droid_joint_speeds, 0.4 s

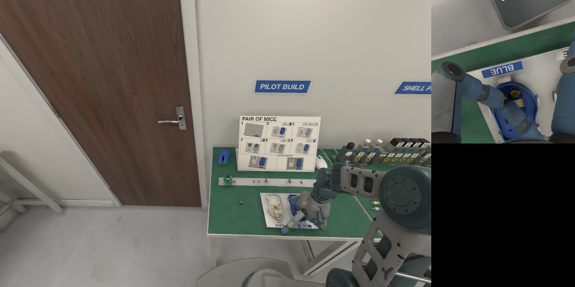R joints 105 -83 13 129 0 37 -42, 296 -269 16, 0 0 -100, 94 34 0, 4, tips 0 -11 128, 120 0 142, 0 11 128, -116 0 144. Torso joints 525. Base. Camera 24 150 707, 76 -11 -64, -15 -99 0

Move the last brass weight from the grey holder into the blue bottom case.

[0.00, 0.00, 0.03, 0.01, 0.00, -0.03, 0.00, 1.00, 0.000, 0.000, 0.000, 0.000, 0.000, 0.000, 0.000, 0.000, 0.000, 0.000, 0.000, 0.000, 0.000, 0.000, 0.000, 0.000]
